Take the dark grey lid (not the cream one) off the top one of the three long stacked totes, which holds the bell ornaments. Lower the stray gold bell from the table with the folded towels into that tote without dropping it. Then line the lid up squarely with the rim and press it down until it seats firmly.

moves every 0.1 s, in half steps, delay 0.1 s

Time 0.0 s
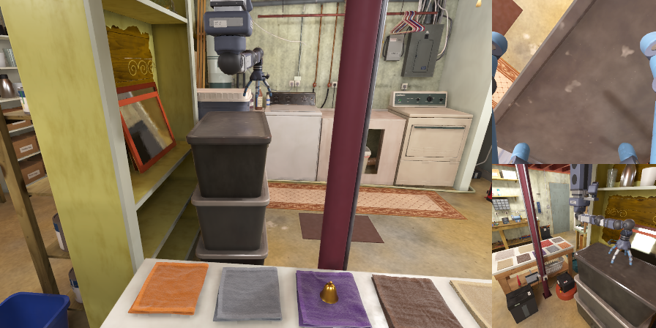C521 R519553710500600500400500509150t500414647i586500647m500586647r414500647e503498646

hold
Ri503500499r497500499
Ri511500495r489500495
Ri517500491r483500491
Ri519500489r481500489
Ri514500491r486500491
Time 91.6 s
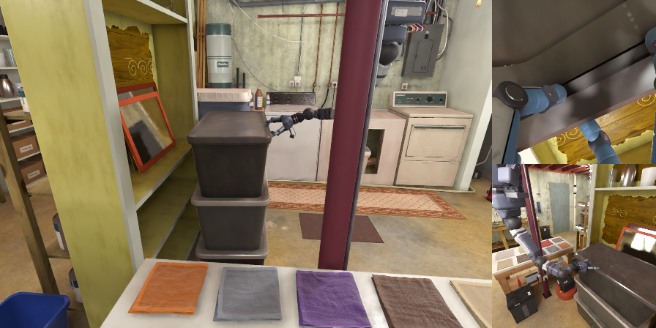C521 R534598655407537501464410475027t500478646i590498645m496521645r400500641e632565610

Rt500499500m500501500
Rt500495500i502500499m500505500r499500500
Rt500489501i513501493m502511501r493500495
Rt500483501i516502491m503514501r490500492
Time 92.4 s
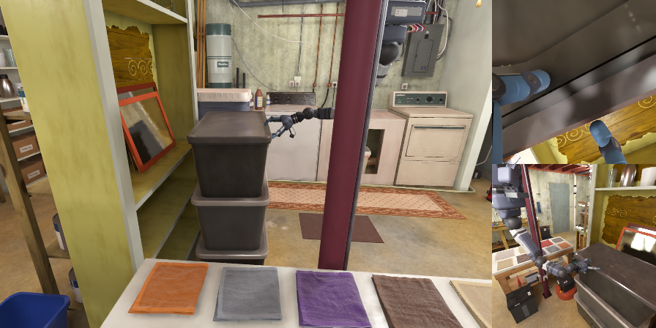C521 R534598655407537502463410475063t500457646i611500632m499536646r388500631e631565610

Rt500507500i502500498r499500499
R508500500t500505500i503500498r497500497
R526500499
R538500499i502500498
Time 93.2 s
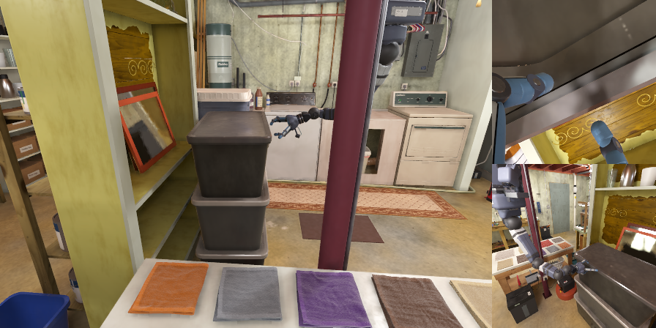C521 R543598655407537502463410475058t500463646i615500629m500537646r388500631e636567608

hold
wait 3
R500498500
hold
hold
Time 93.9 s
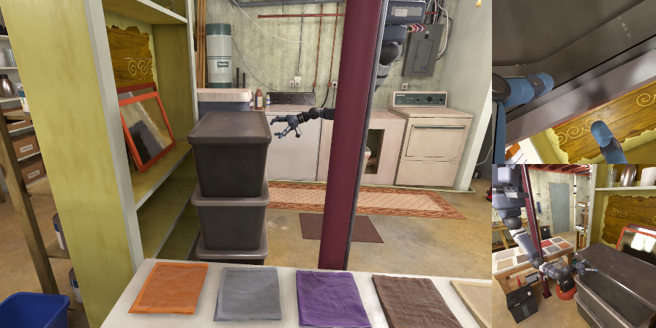C521 R543597655407537502463410475058t500463646i614500629m500537646r388500631e636567608

hold
R502480500498506498500t500503500m500497500r498500498
R502458500494512494500t500504500m500496500
R500440498490520492500t500504500
R494428500488526490500t500504500m500496500
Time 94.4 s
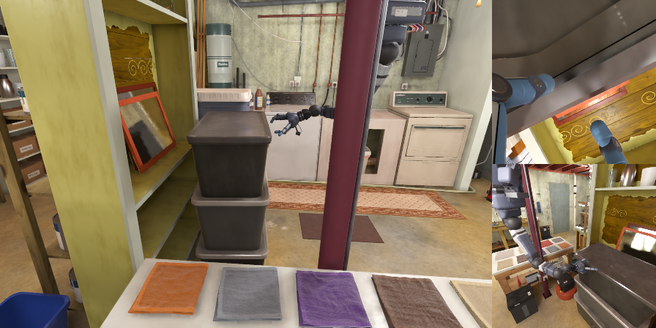C521 R543593655408539505461411478054t500465646i614500629m500535646r388500632e637568607

R472434505488528488500t500504500m500496500r497500497
R448448511486528486500t500504500m500496500
R428466514486528488500t500504500m500496500
R414484516488528488500t500504500m500496500
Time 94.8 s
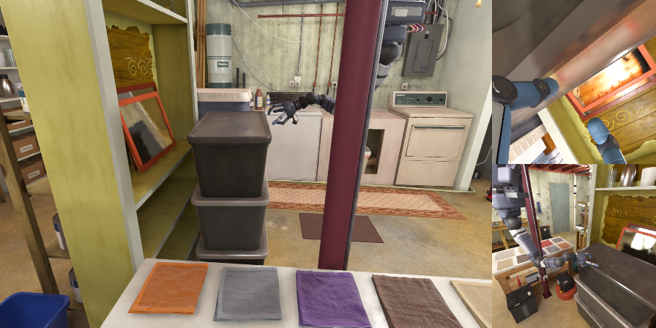C521 R537580656415549519450414496045t500470646i614500629m500531646r389500632e631567606

R408494514488528488500t500504500m500496500
R408494516488528488500t500504500m500496500
R408496516488528488500t500504500m500496500
R410498516488526488500t500504500m500496500
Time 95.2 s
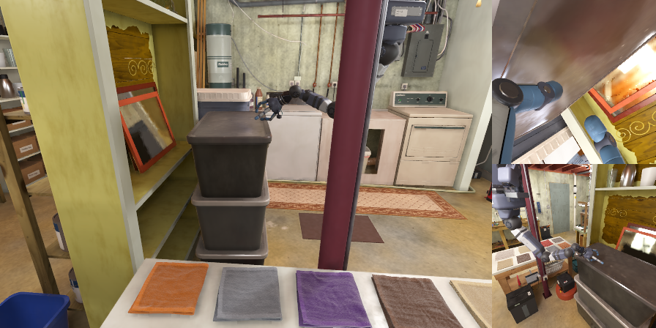C521 R518577660424558530444419516036t500475646i614500629m500526646r389500632e615561606

R422508514490524488500t500504500m500496500
R438516514494520490500t500504500m500496500
R460524509496514494500t500504500m500496500
R478528507498508496500t500504500m500496500
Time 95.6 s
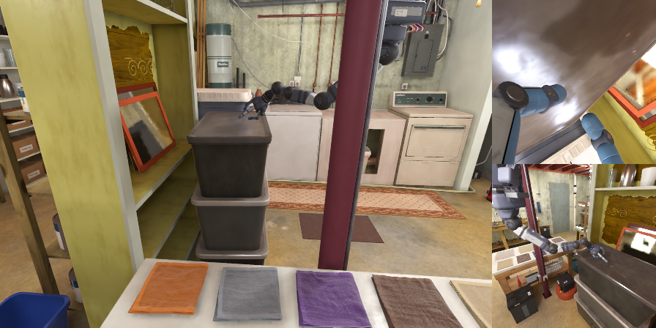C521 R501578663435567537442425533026t500480646i614500629m500522646r389500632e598548605

R488534504500504498500t500504500m500496500
R492532504t500504500m500496500
R498532502t500504500m500495500
R498528500t500504500m500495500
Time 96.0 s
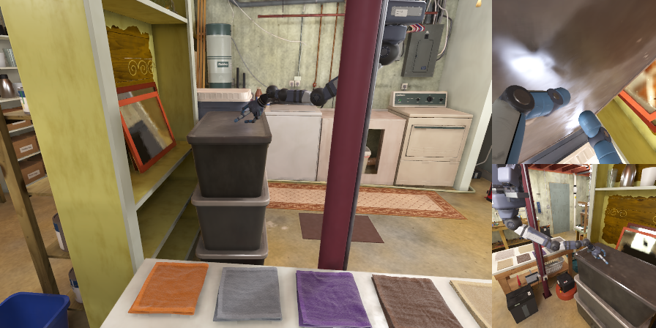C521 R498585664438568538442427536017t500484646i614500629m500518646r389500632e594545605

R500518500t500504500m500495500
Rt500504500m500495500
Rt500504500m500495500
Rt500504500m500495500
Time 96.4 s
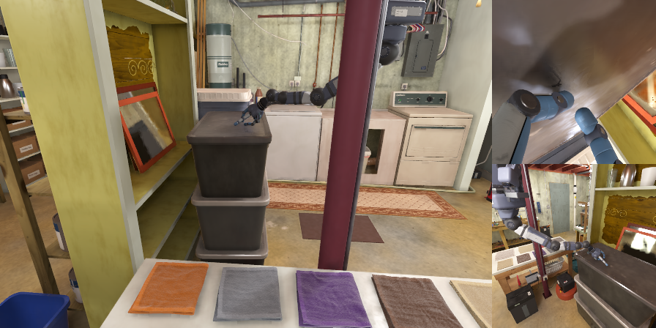C521 R498589664438568539442427536007t500489646i614500629m500512647r389500632e594544605

Rt500505500m500495500
R500504500t500504500m500494500
R500510500t500505497i499500501m500491495r497500497
R500512500t500520486i495500504m500470478r499500499
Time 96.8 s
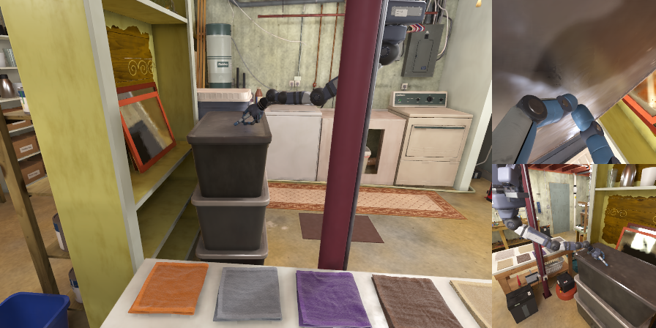C521 R498589665438568539442427536000t500494647i614500629m500508647r389500632e594544605

R500512500t500517489i494500505m500475483r506500505
R500510500500502500500t500509495i494500505m500486492r510500507
R500510500t500502499i494500505m501496498r509500507
R500512500t500501499i494500505r503500502
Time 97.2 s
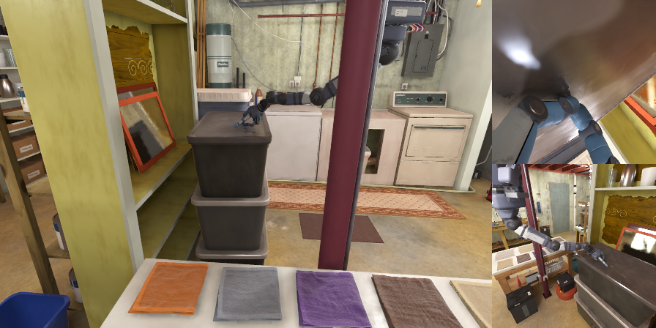C521 R498591665438568539443426536000t500496645i609500633m499506647r394500637e593544605

R502516498t500500499i493500505m501495497r500500499
R502518498t500507495i498500501m500483489r497500498
R502520498t500522481i502500499m500462465r498500499
Rt500519484i495500503m500466471r507500504
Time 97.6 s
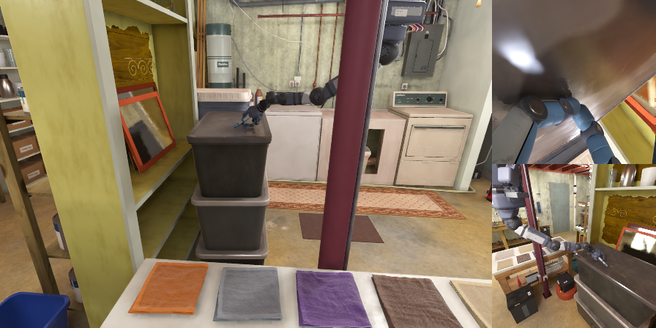C521 R497592665438568539443426536000t500497644i602500639m500508647r398500639e593544605

Rt500512490i493500504m501475481r507500504
Rt500505495i493500504m501484489r507500504
R504518498t500498499i493500504m501494496r507500504
Rt500495501i493500504m501499499r506500503
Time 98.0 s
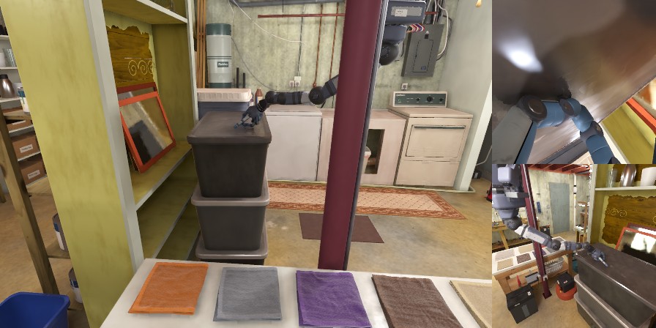C521 R497592665439569539442427537000t500497643i597500642m499507646r404500642e592543605

R506522498i497500501r500500499
R506526496i502500498r495500497
R506528496i507500496m500498499r492500496
R508530496i508500496r493500496
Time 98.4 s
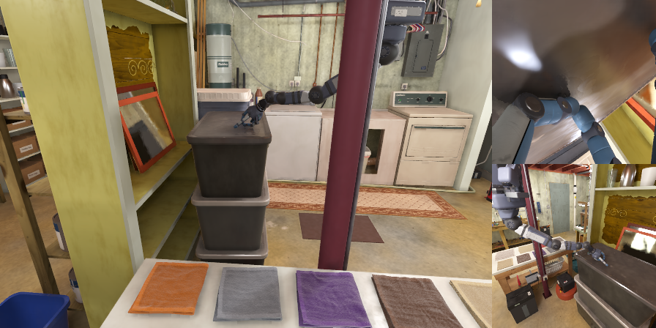C521 R497592665439569539442428537000t500496643i594500643m500509646r405500643e592542605

R508530496i506500497
Ri503500498r497500498
Ri502500499
Rr498500499
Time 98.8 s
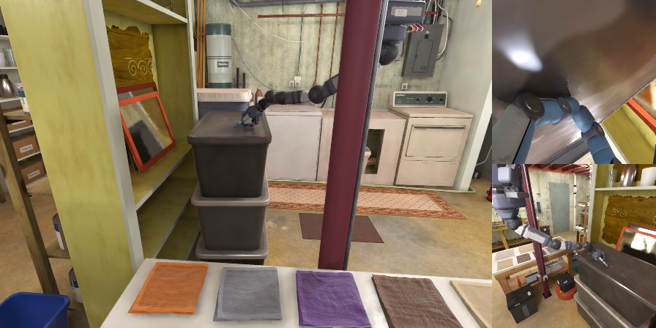C521 R497592665439569538441428537000t500496643i601500639m499509646r399500639e592542605

R508530496i501500499r499500499
R508532496i501500499
R508534496
Ri501500499
R508534496
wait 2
R508536496
R508538496
hold
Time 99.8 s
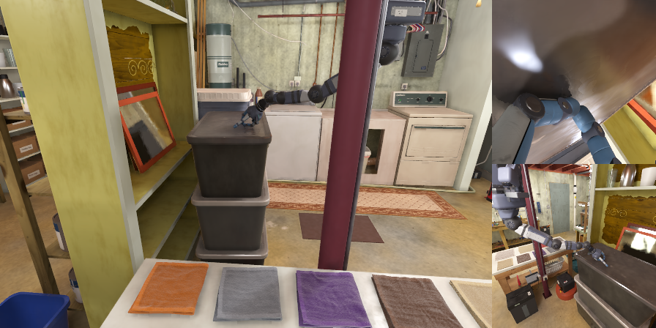C521 R497592665440570538441429537000t500497643i603500638m499509646r397500638e592541606

hold
R508540496
R508542496
R508544496
hold
R508544496
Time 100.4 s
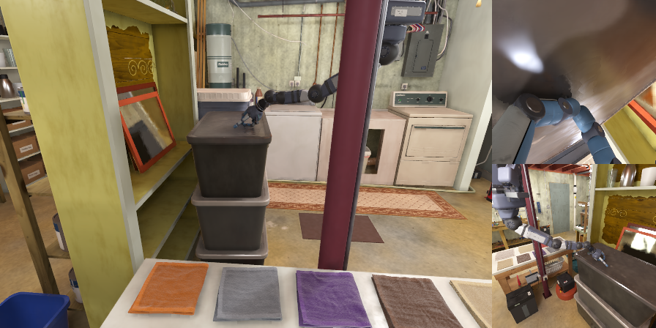C521 R497592665440570538441429538000t500497643i603500638m499509646r397500638e591541606

hold
hold
R510526494t500492502m500500499r499500499
R512508494506498508500t500478505i505500497m500514502r495500497
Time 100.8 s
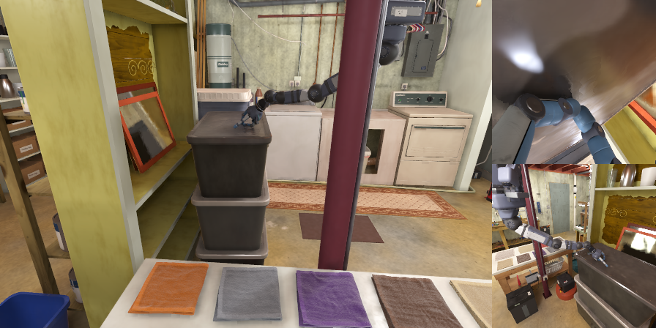C521 R497592665440571538440429538000t500497643i603500638m499510646r397500638e591541606

R516484492506498510500t500462504i509500494m500532502r491500493
R522466491506496510500t500459503i510500492m500536501r490500493
R536460491506492510500t500464501i507500494m500526499r492500494
R554466491508486510500t500474500
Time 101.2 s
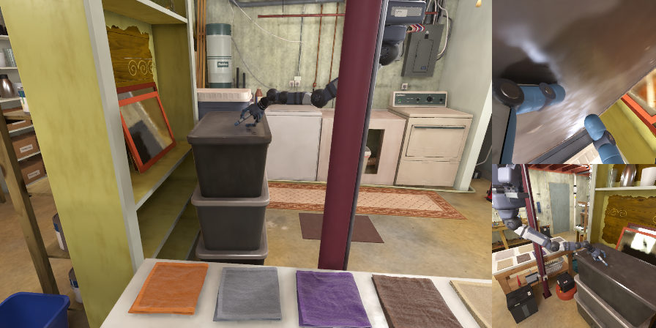C521 R499587664437567538442426535046t500471645i611500632m499533648r390500633e595547604

R574480488510480512500i504500496m500504499
R586490486510476514500t500495501
R594498486510472512500t500506501m500499500
R594500486510472512500t500510501i502500498
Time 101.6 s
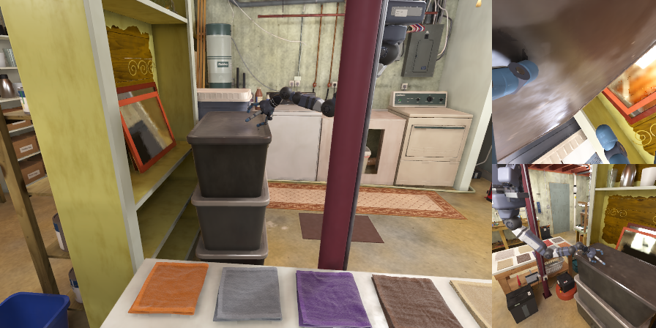C521 R513581661427559534445420522084t500446645i612500632m499545647r386500630e612560604

R594500484508472512500
R592502484508470512500t500505500
R584514488508470512500m501499500
R570528488508470512500t500502500m501498500
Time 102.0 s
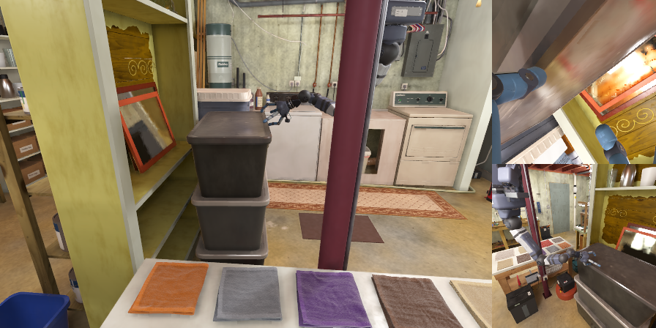C521 R533581657416550522449414504073t500455646i611500633m499545647r387500630e628567605

R544544493508474512500i503500498
R520556497508476510500m500499500
R504564500508478508500i504500496
R496562504506482508500
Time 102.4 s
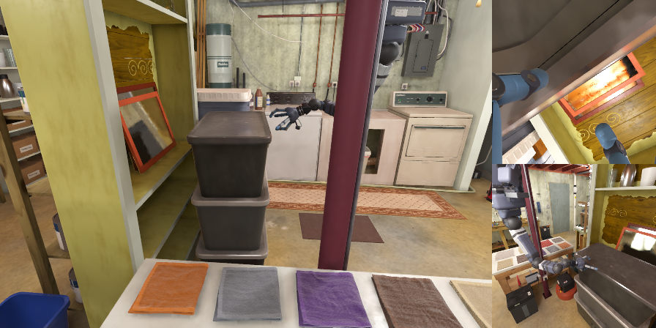C521 R543589655410542507457410489070t500457646i612500632m500543647r387500630e636568606

R494554502504486506500
R496540502504490502500
R498522500
R500508500500498500500
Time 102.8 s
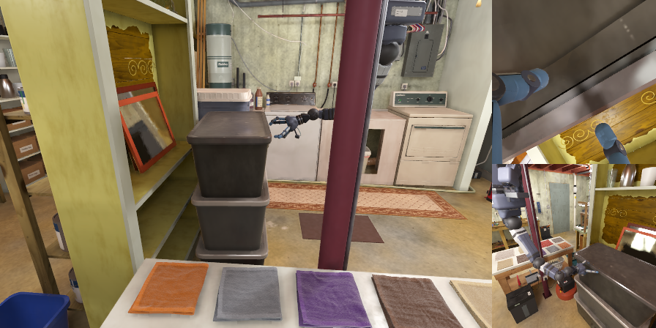C521 R542601656407538498463409480070t500457646i614500629m500543647r387500630e635565612

R500502498500500500500
R500500500
hold
R498498500
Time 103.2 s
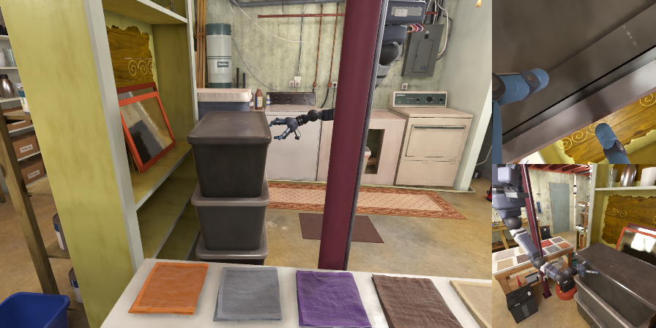C521 R542601655407538498463409480070t500457646i615500629m500543647r387500630e635565612

R492488500500500498500
R486478502498500496500
R480474503498500496500
R474476503498500498500
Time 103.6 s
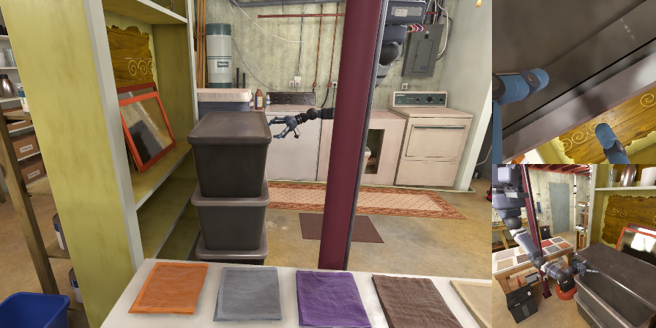C521 R540599656408539498462409481070t500457646i615500629m500543647r387500630e634564612

R470482501
R470488501
R478490499
R486488498
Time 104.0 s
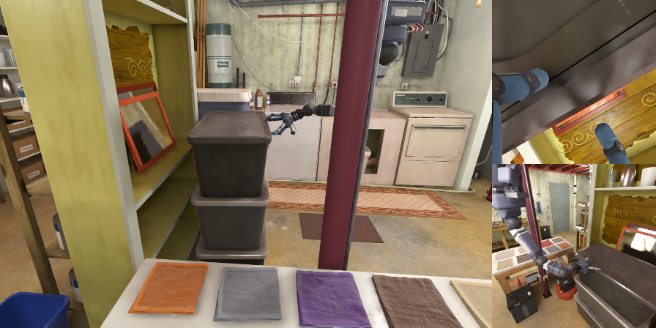C521 R534595656408540498461410482070t500457646i615500629m500543647r387500630e630562614

R494486500500500498500
R498486502
R500490502
hold
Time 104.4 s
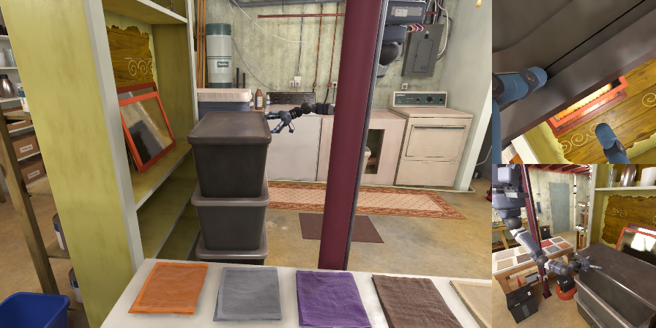C521 R533592656409541498460410482073t500454647i615500629m500543647r387500630e629562615

Rt500505500
R500496500
Rt500507499
hold
Rt500509498
R498494502t500509498
R498492502t500510498
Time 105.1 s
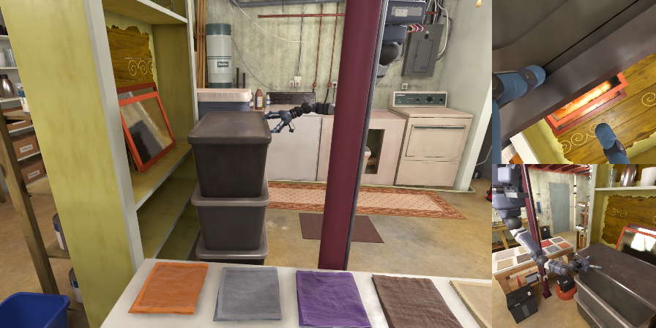C521 R533592656409541498460410482074t500453647i615500629m500543647r387500630e629562615

R498490502
Rt500512498
R496494502t500513498
Rt500513497
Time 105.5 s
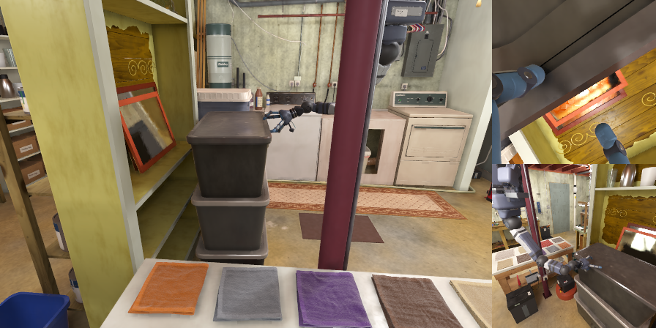C521 R533591656409541497460410482074t500453647i615500629m500543647r387500630e629561615

Rt500508498
R498500500t500507498
R512500500t500502499m500504500
R532500497t500497499m500507499
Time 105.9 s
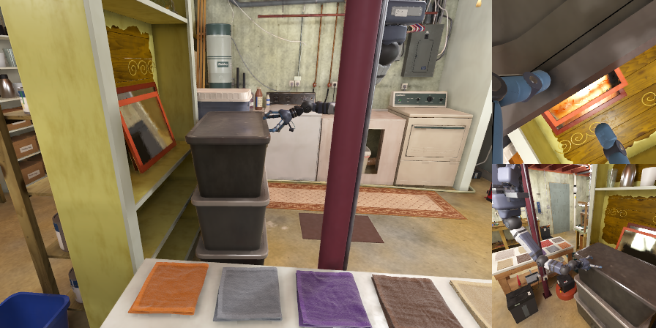C521 R533591656409541498460410482068t500459646i615500629m500543647r387500630e629561615

R552502495500504500500t500489501m500510500
R560502488500508500500t500483501m500511500
R563498474500514500500t500486501m500509500
R563492462500522500500
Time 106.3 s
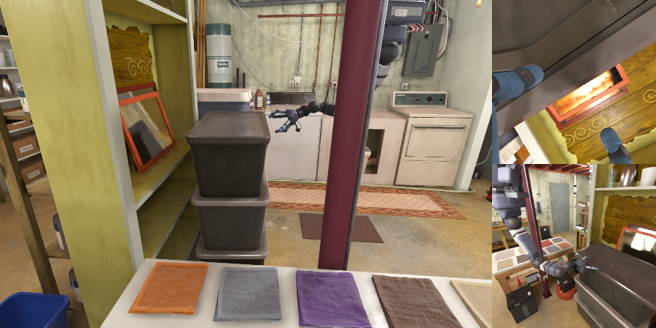C521 R544590654409540502460410483089t500448646i615500629m500554647r387500630e635566610

R553490461498524500500t500496500
R537490469500520502500
R520492483
R508498494500504500500
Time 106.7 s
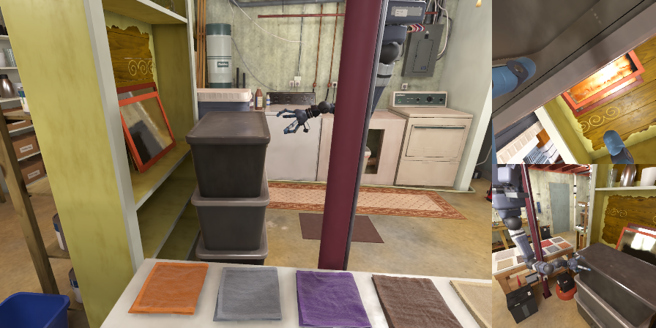C521 R554588647410540516458410490099t500442646i615500629m500557647r387500630e643575593

hold
hold
hold
hold
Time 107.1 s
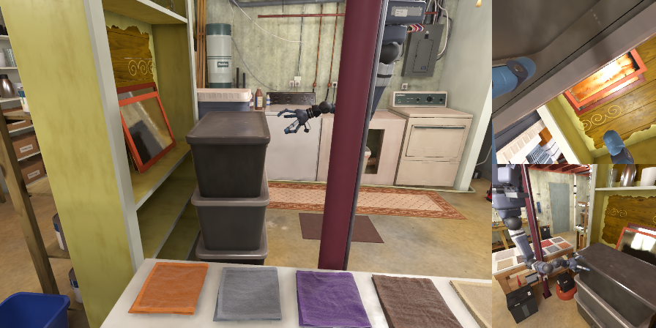C521 R555588647410540517458410490099t500442646i615500629m500557647r387500630e644575591

hold
hold
hold
hold
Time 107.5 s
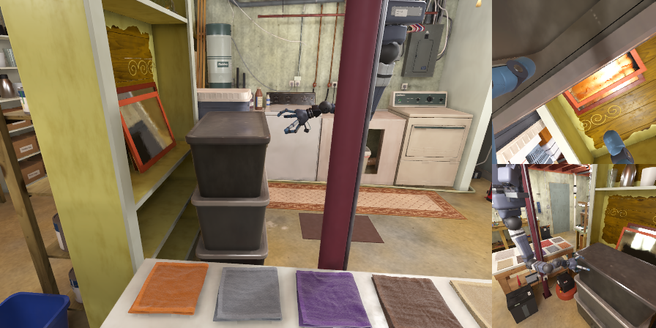C521 R555588647410540517458410490099t500442646i615500629m500557647r387500630e644575592

hold
hold
hold
hold
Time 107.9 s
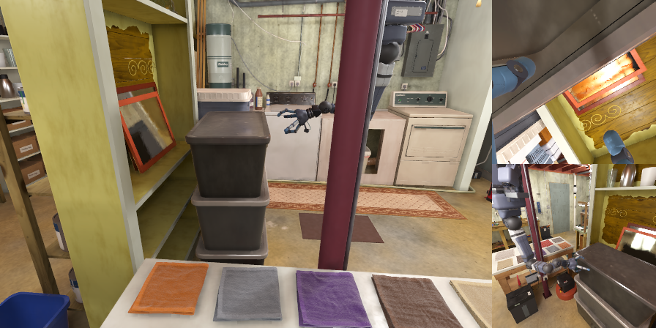C521 R555588647410540517458410490099t500442646i615500629m500557647r387500630e644575592

done
